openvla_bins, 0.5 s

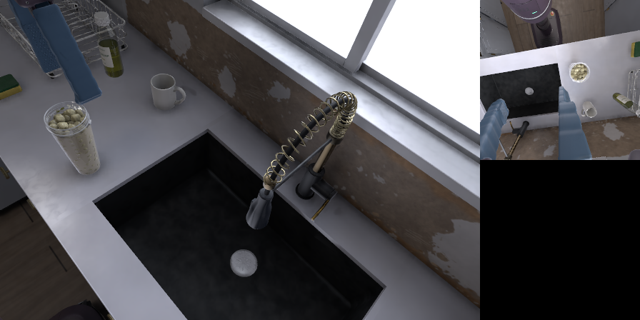R -323 -165 551, -12 59 80, -70 -62 35, 116. Camera 1714, 12 -59 -80

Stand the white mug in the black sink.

124 149 158 128 128 128 255
